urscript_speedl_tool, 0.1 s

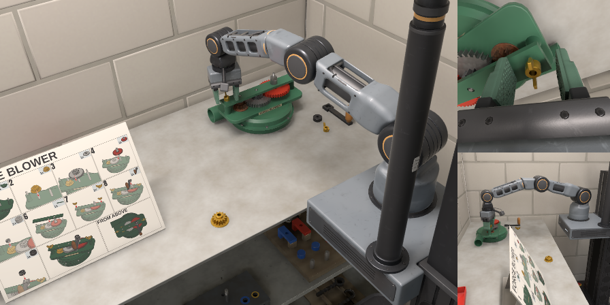R -70 883 1403, 0 100 1, -98 0 -21, 50. Base. Camera 1015, -4 62 78, 100 7 0

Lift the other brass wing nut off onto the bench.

speedl(in_tool([0.000, 0.001, 0.008, 0.01, 0.01, 1.89]), a=5)
rq_move(120)
set_base([0.000, 0.000, 0.00])
